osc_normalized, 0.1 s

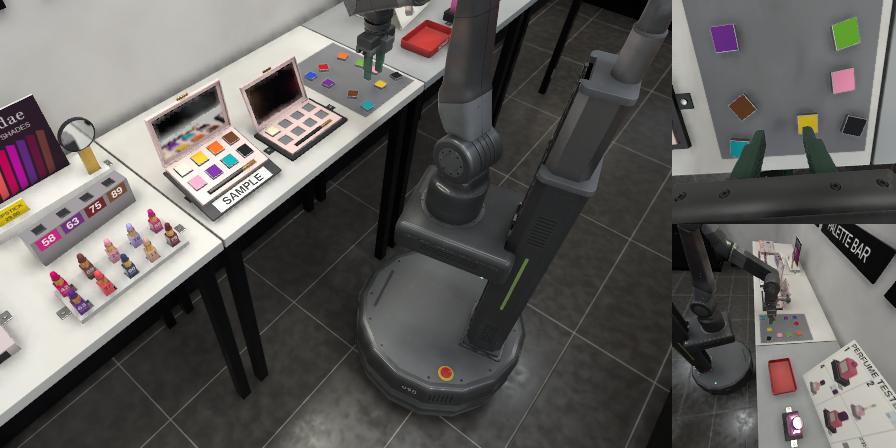R 394 -213 925, 0 1 -100, -22 -97 -1, 41. Camera -49 921 1708, 28 -58 -77, -89 -45 1

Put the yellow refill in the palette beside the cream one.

[-0.030, -0.057, -0.038, -0.005, 0.004, 0.014, 0.26]
